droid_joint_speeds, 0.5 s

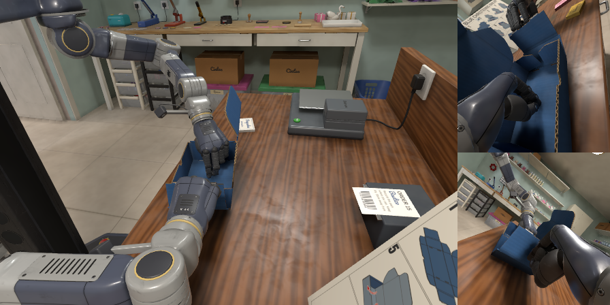R joints 54 45 -60 69 116 -90 -86, 474 -153 77, 2 67 -75, 2 75 67, 0, tips 21 44 80, 17 46 124, 6 44 75, -10 40 66, -22 39 60. L joints 44 70 -102 97 74 -35 -8, 471 27 16, 8 -14 -99, -46 87 -16, 0, tips 14 -46 122, 21 -49 125, 6 -48 124, -10 -43 56, -22 -42 51. Torso joints 480. Base. Camera 590 -540 448, -10 84 -54, 100 9 -4

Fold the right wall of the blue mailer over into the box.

[0.00, 0.00, 0.00, -0.01, 0.00, 0.00, -0.01, 1.00, -0.003, -0.010, 0.041, 0.000, 0.034, 0.006, -0.001, 0.008, 0.031, 0.000, 0.000, 0.000, 0.000, 0.000, 0.000, 0.00, 0.00, 0.00, 0.00, 0.00, 0.00, 0.00, 1.00, 0.000, 0.000, 0.000, 0.000, 0.000, 0.000, 0.000, 0.000, 0.000, 0.000, 0.000, 0.000, 0.000, 0.000, 0.000, 0.000, 0.000, 0.000, 0.000]
